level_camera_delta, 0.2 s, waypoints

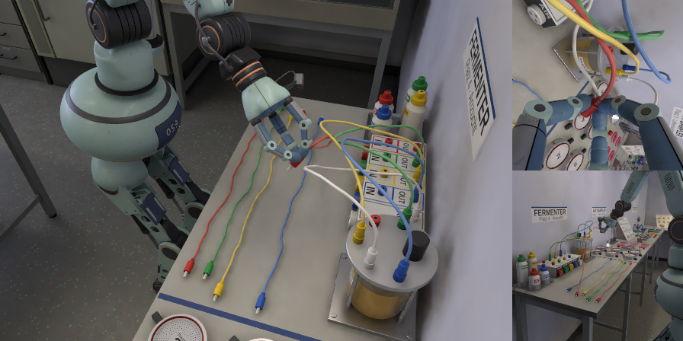R 72 493 559, 53 64 -55, -3 -64 -77, 6, tips 0 -17 145, 7 5 143, -4 6 143. Base. Camera 756, -1 69 72, 100 1 0

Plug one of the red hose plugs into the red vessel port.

R535480495507513468502t500520490i481487485m519486484 B500500500
